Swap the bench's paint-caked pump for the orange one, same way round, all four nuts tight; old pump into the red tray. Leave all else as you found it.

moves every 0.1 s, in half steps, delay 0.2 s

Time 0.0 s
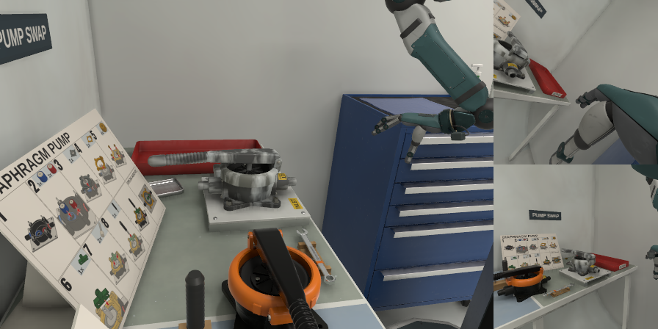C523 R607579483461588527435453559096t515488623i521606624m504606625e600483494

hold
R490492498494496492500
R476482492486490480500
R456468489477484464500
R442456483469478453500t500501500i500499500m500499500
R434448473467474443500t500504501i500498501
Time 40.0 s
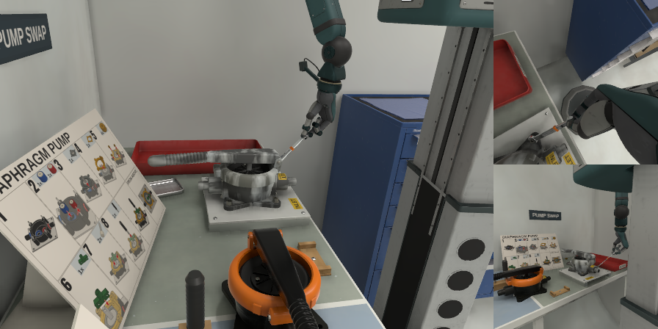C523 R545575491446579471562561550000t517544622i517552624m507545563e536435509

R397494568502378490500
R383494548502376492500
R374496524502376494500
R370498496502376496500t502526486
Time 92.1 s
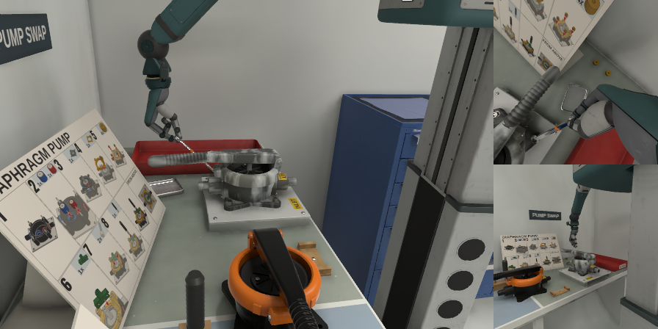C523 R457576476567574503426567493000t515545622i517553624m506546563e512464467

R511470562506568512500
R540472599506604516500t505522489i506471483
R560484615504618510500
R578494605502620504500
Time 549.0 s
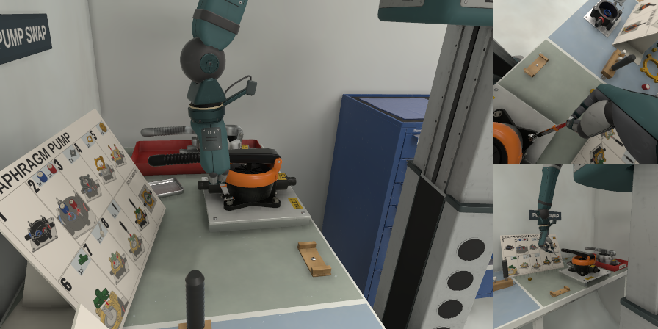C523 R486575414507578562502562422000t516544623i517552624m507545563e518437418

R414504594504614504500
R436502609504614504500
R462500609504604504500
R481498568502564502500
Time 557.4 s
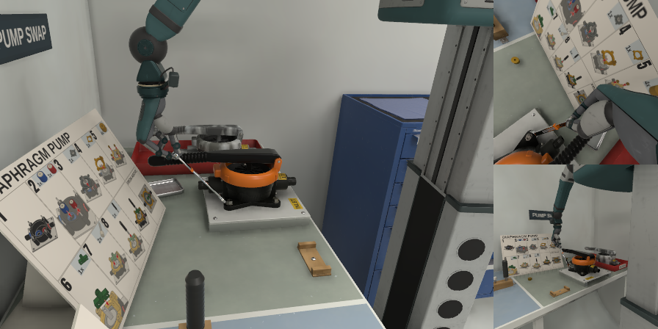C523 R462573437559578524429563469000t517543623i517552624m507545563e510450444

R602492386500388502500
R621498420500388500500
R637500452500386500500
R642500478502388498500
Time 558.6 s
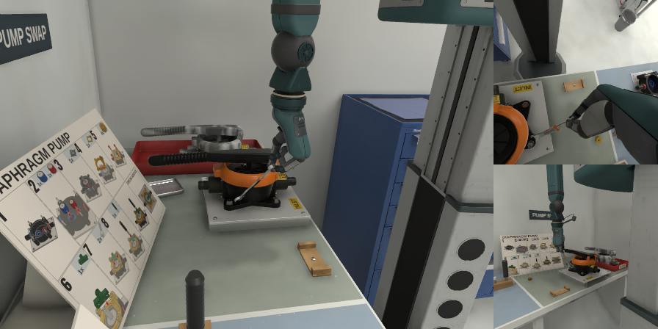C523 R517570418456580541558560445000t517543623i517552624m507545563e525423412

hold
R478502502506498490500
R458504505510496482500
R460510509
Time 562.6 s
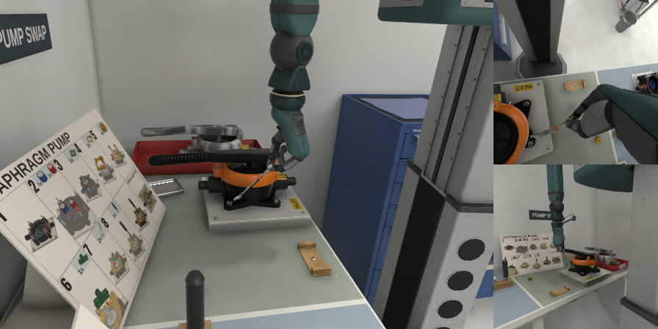C523 R516570419457580541559560446000t517543623i517552624m507545563e525423413

R478516508
R484512500502508500500
R476506488502524502500
R450510473502550506500
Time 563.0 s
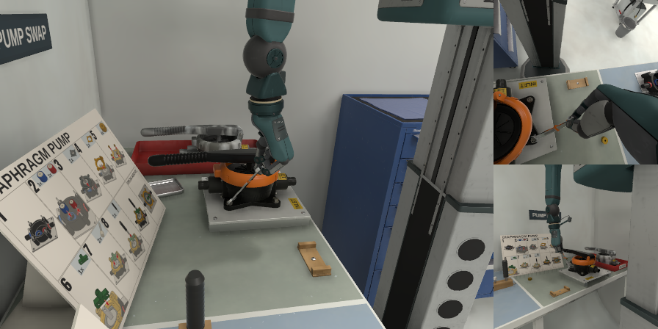C523 R510573420463582544564557448000t517543623i517552624m507545563e522427415

R417514463504576508500
R392516474504598510500
R374512500502612510500
R372510528502616508500
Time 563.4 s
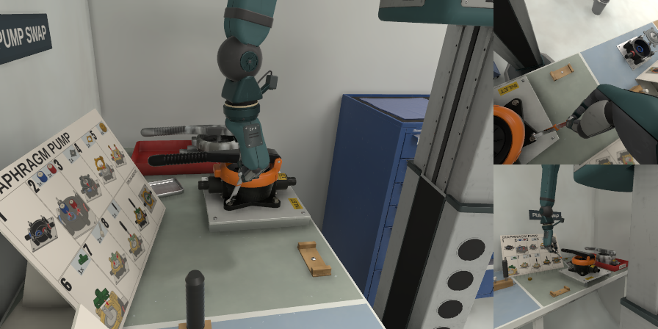C523 R498574414482579558537560429000t517543623i517552624m507545563e521431415

R383508556502616506500
R399510578504616504500
R418510597504616502500
R442508611504616502500
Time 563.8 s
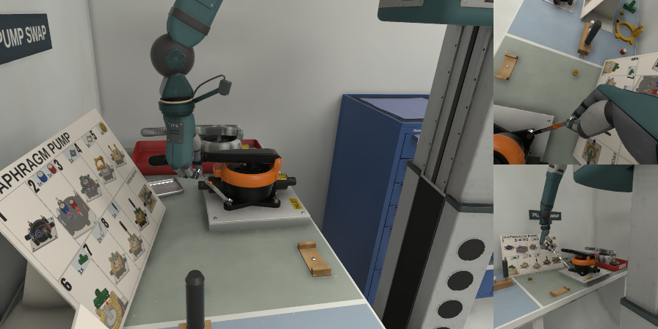C523 R475575420528578556471563428000t517543623i517552624m507545563e515442425

R466508613504608502500
R489504572502566502500
R500500524
R496492492500500500500
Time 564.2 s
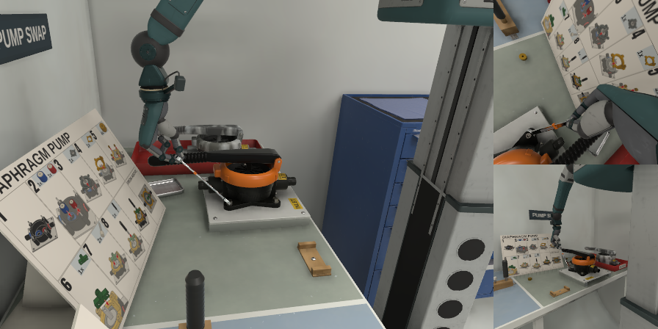C523 R464575437558577527431564465000t517543623i517552624m507545563e510450442

R492482476500490500500
R509474430500452506500
R542476387498412508500
R578484373498390506500
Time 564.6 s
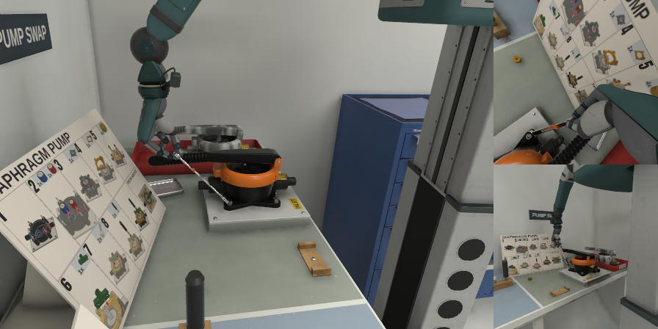C523 R463574438560577523429564471000t517543623i517552624m507545563e510449444

R600492390500388502500
R619498420500388500500
R633500452500388500500
R642500478502388500500
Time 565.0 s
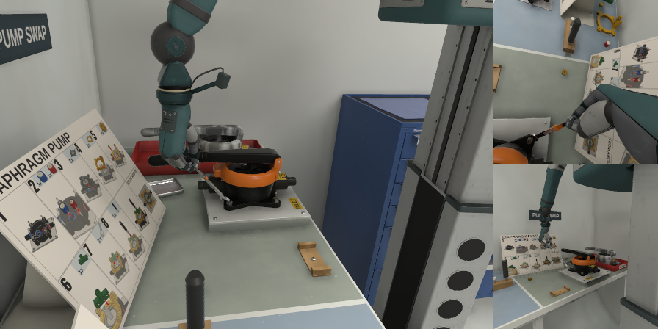C523 R478570415523580556470560426000t517543623i517552624m507545563e515438426

R640500506502388498500
R633500536502388498500
R613500556502396498500
R573500545502432500500
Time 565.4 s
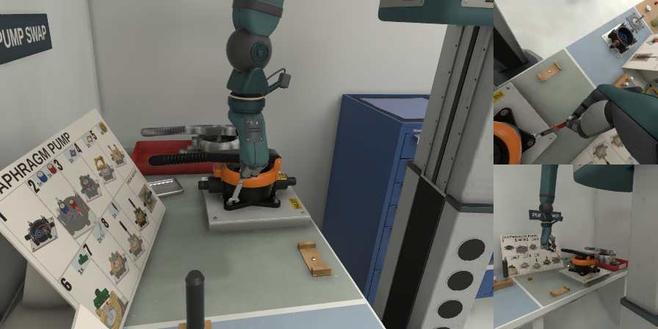C523 R502571411481580557525560424000t517543623i517552624m507545563e523426413

R526500518502474500500
hold
R498502498
hold
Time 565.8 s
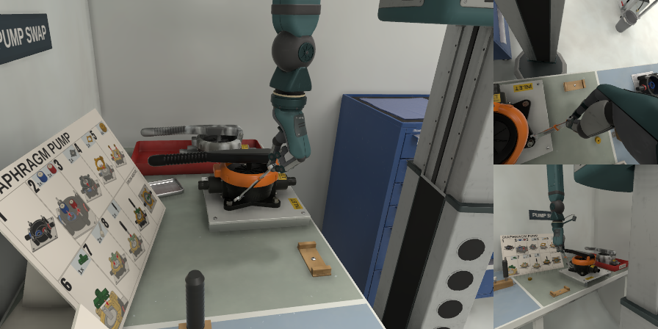C523 R517570418455580541558560446000t517543623i517552624m507545563e525423412

R502498504500500500500
R486500502504500494500t502527485
R464504503508500486500
R458508507508498484500
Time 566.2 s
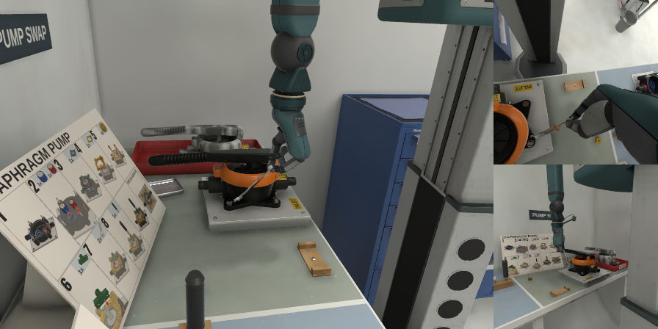C523 R516570419456580541559560446000t517543623i517552624m507545563e525423412

R470514511
R482514502502506498500
R484508492502516500500
R466504477502536504500
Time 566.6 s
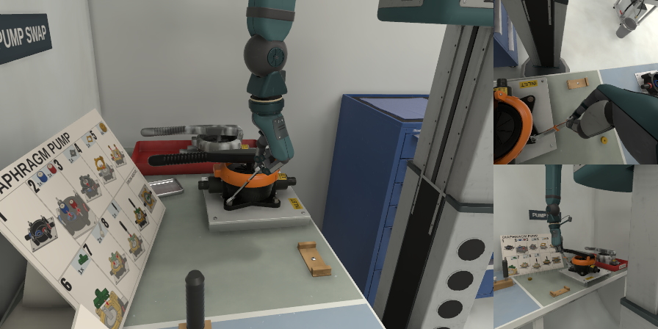C523 R510573420463582544564557449000t517543623i517552624m507545563e522426415

R437508465504562506500
R405512466504588508500
R384508484502604510500
R376504512502612510500
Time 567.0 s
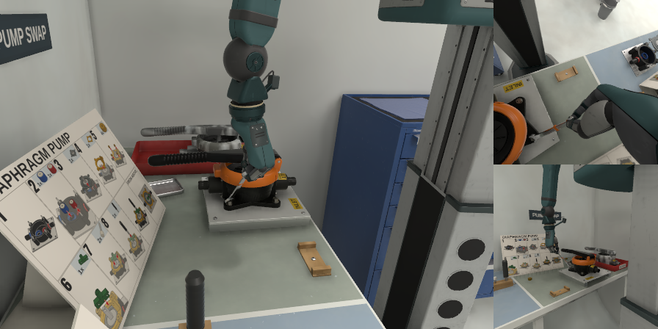C523 R503574416474580554548559435000t517543622i517552624m507545563e521430415

R381502540502614508500
R389506562504614504500
R405506582504614502500
R426504599504614502500
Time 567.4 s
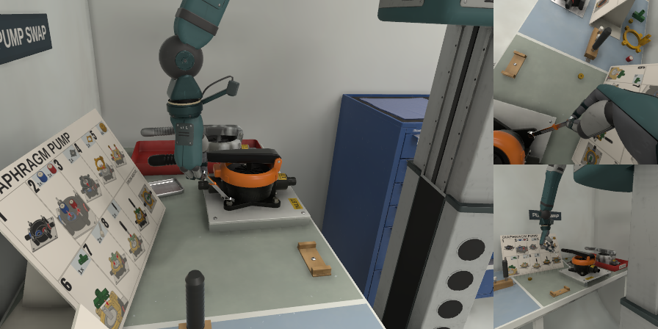C523 R480575417517578560486562423000t517543622i517552624m507545563e515441424

R452502613504614504500
R476500592502586504500
R491496542
R492490502
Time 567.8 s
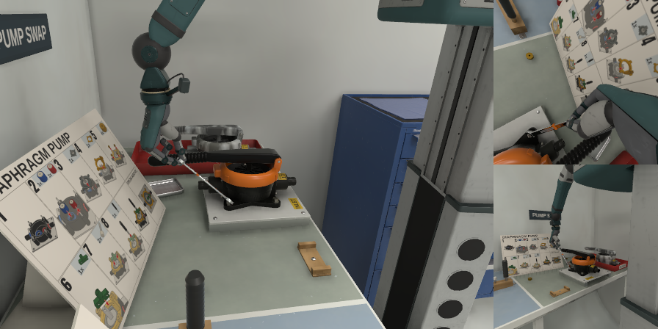C523 R465576438559577526431564466000t517543622i517552624m507545563e511450441

R486480486500496502500
R493478456500472502500
R524478408498430506500
R562482377498398508500
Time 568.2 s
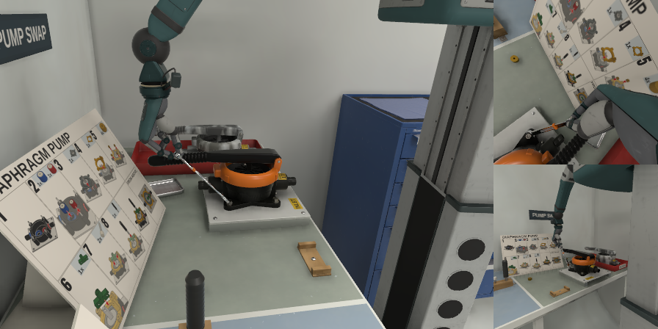C523 R463573439559577522428563471000t517543622i517552624m507545563e510449445

R592488378500388506500
R610494404500386500500
R623500434502388498500
R635500462502386498500
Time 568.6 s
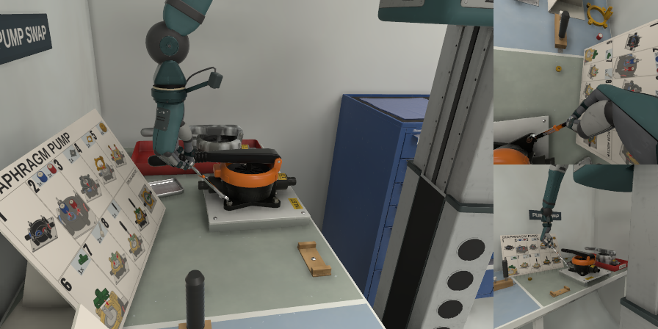C523 R475571417528580553462560430000t517543622i517552624m507545563e514439428

R644500491502386500500
R638500520502388500500
R629500550502388500500
R593498554502412498500
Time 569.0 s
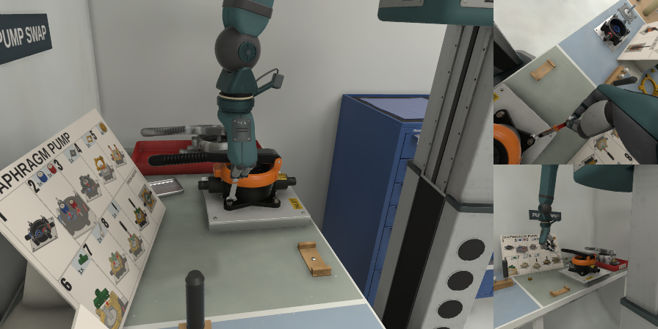C523 R501571411480580557525560424000t517543622i517552624m507545563e522428415

R543498531502456498500
hold
hold
R500500500
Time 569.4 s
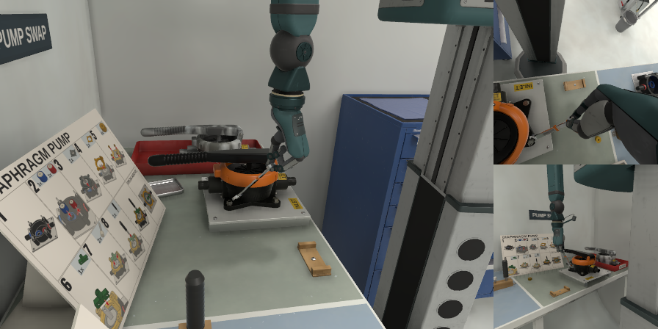C523 R516570419455580540559560446000t517543622i517552624m507545563e525423413

R492502500504500494500
R474508500508500486500
R462512501508500484500
R470516507
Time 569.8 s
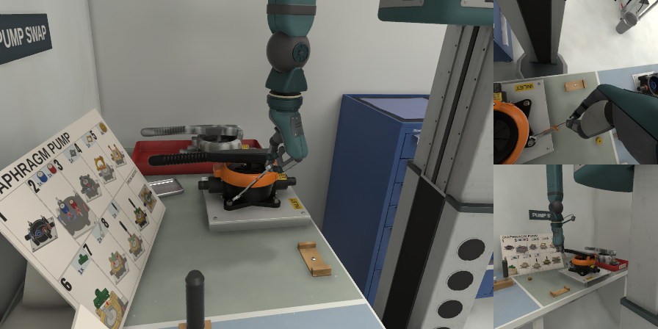C523 R515571418457580541560560447000t517543622i517552624m507545563e524423413

R482516502502506498500
R484508492502516500500
R466504479502536504500
R435510465504562506500
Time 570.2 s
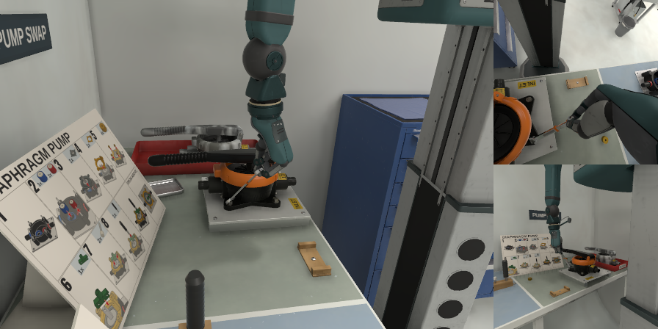C523 R509574419464582545563557447000t516544622i517552624m507545563e522428415

R403512466504588508500
R382508486502604510500
R374504512502612510500
R377504542502616508500
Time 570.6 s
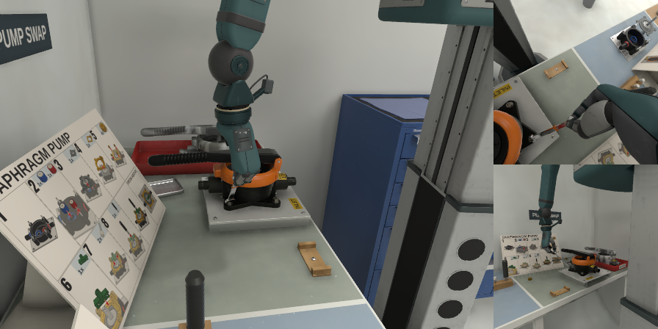C523 R498575413483579558536560429000t516544622i517552624m507545563e520433415

R387504566502616506500
R403506586504616504500
R426506601504614502500
R450504617504614502500
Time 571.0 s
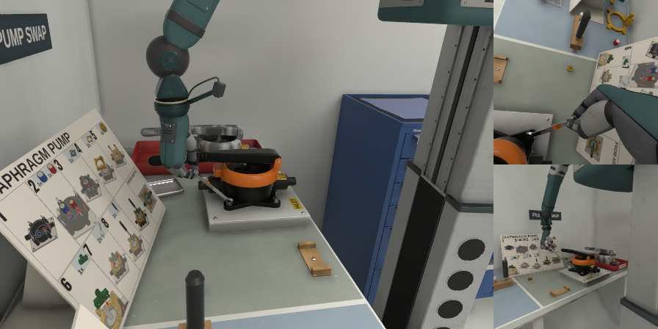C523 R473576422534578553463563432000t516544622i517552624m507545563e514444427

R474502598502588502500
R493500546
R496492504500506502500
R490482488
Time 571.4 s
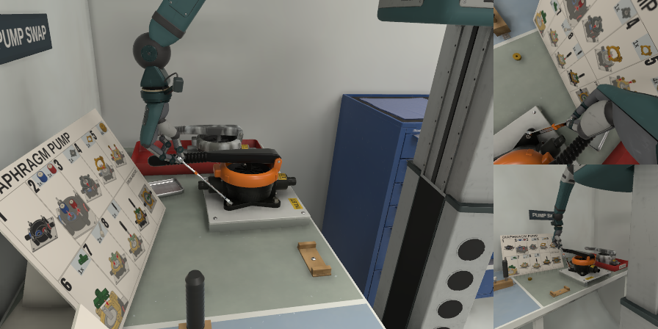C523 R464576441560577521428564473000t516544622i517552624m507545563e510451444

R493474456500472504500
R520476408498430506500
R560484377498398506500
R592490376500388504500
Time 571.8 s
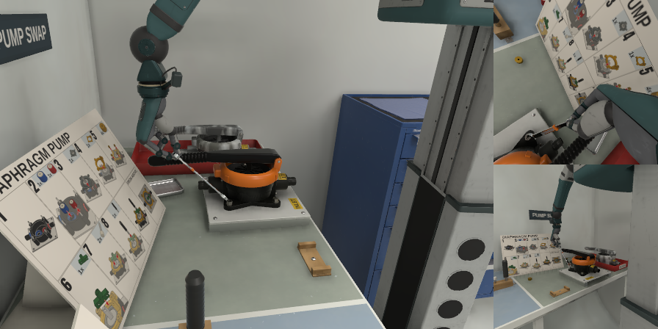C523 R463573437558578525429563468000t516544622i517552624m507545563e510449443

R610496402500388500500
R629498434500386500500
R639498464500386500500
R642500490502388498500
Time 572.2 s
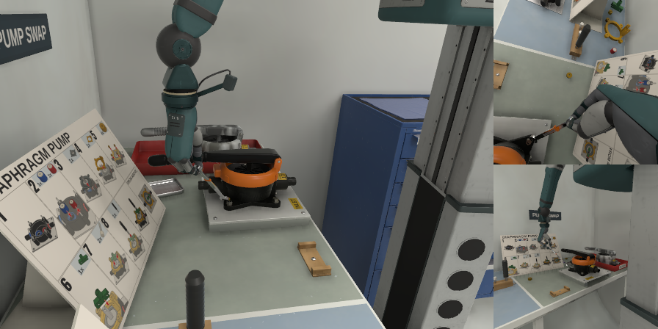C523 R481571413517580558477560424000t516544622i517552624m507545563e516437424

R638500520502388498500
R631500548502388498500
R595500552502412498500
R549500531502454500500
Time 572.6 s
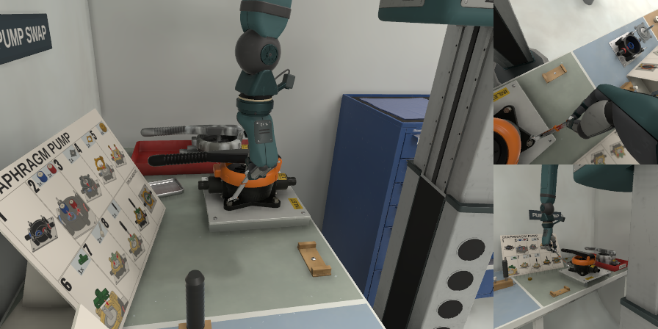C523 R508571413470580552540560431000t516544622i517552624m507545563e524426413

hold
hold
R498500500502502498500
hold
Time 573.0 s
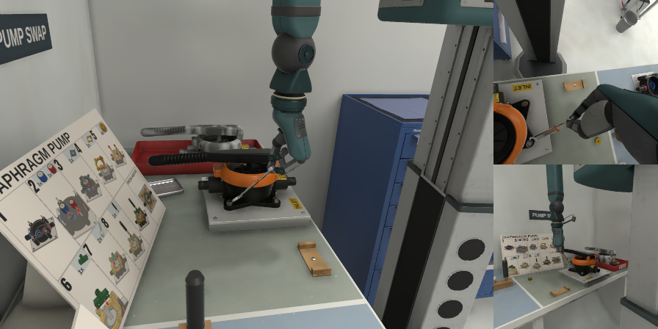C523 R516571418455580540559560446000t516544622i517552624m507545563e525424412

hold
hold
R482506500506500492500
R466508505508500484500
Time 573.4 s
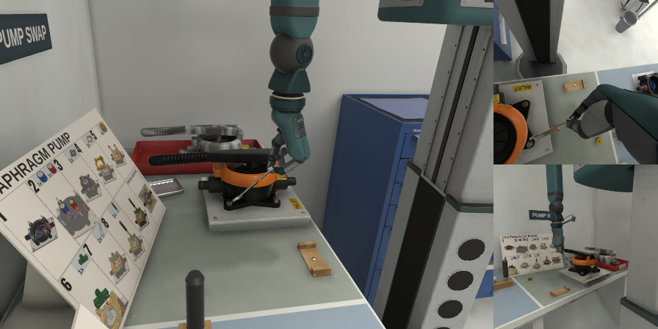C523 R516571418456580541559560446000t516544622i517552624m507545563e525424412

R462514507508502486500
R476516506
R484512498502510500500
R478506488502522502500
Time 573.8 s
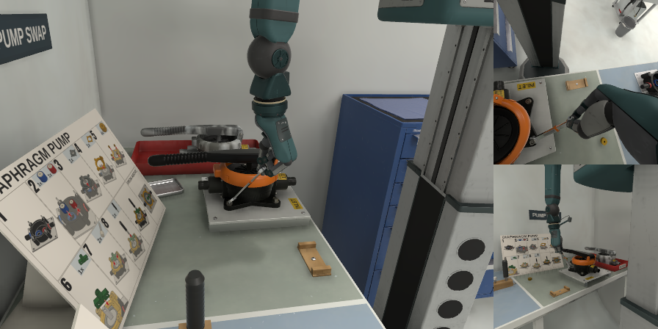C523 R511573419464582545564557448000t516544622i517552624m507545563e523427414

R456508477502542504500
R435510469502560508500
R412512474502578508500
R396510486502590508500
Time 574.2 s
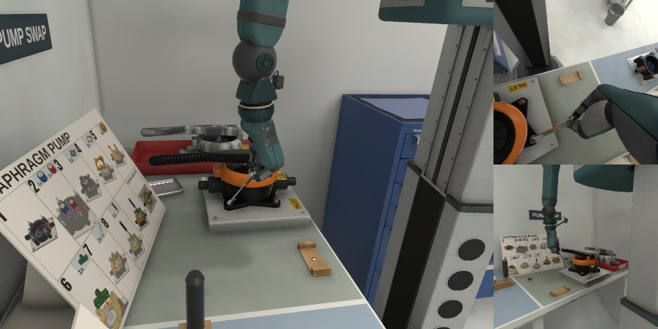C523 R505574415472580553551559437000t516544622i517552624m507545563e522430414

R388510506502596508500
R398506526500588508500
R442502521500552506500
R484498506500516504500
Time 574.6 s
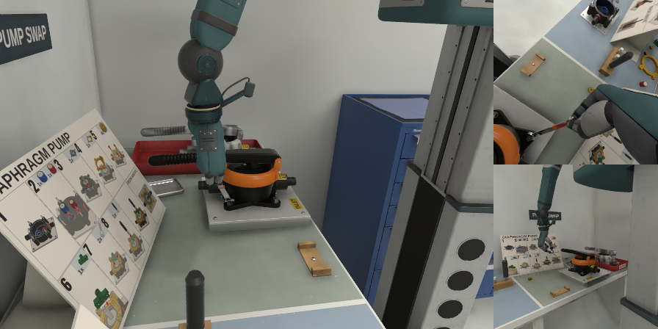C523 R488576413501578562508562422000t516544622i517552624m507545563e518438418

R504490490
R512480478500492504500
R557476469498462506500
R610482474496430506500
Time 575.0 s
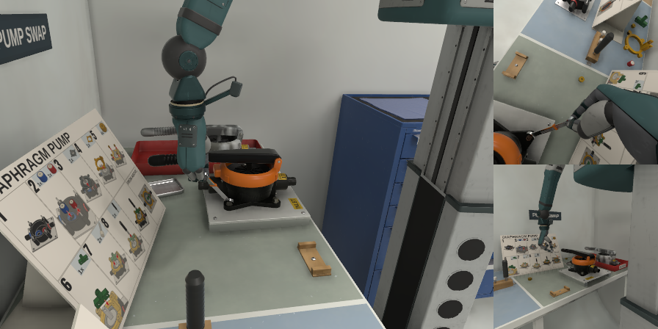C523 R481575415514578561489562422000t516544622i517552624m507545563e516440422

R636488492498412504500
R630496516500410502500
R615500540500410500500
R597502552502416500500
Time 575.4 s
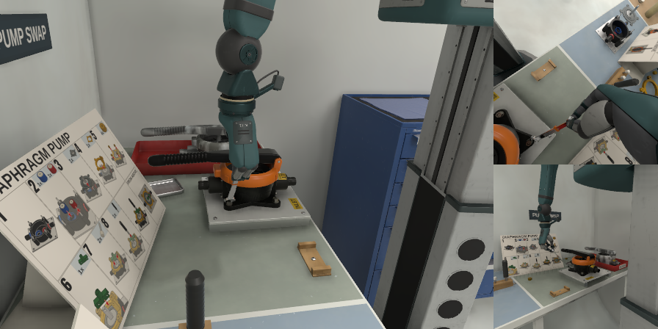C523 R502571410480580557526560424000t516544622i517552624m507545563e522428414

R559500537502446498500
hold
hold
Rt504526486
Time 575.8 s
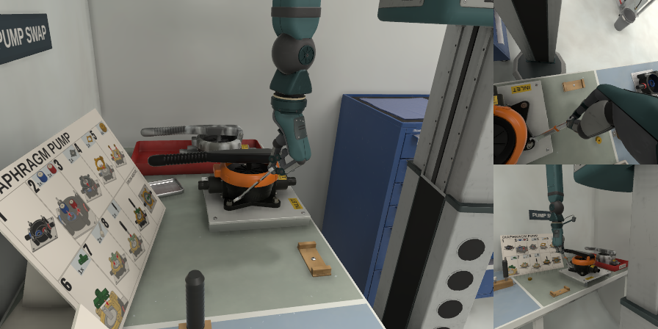C523 R517571418456580541558560445000t516544622i517552624m507545563e525424412

R500500502500500500500
hold
R490500504502500496500
R470504503508500486500
